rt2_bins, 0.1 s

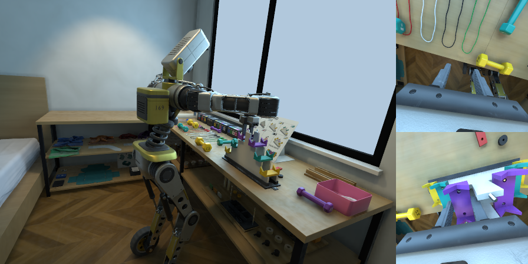R 387 -254 186, 0 1 -100, -20 -98 -1, 41. L 420 270 211, 0 0 -100, -14 -99 0, 52. Base. Camera -482 -937 471, 59 77 -25, 80 -59 8

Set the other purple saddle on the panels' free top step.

0 128 128 126 128 128 128 185 128 128 128 128 128 128 135 128 128 128
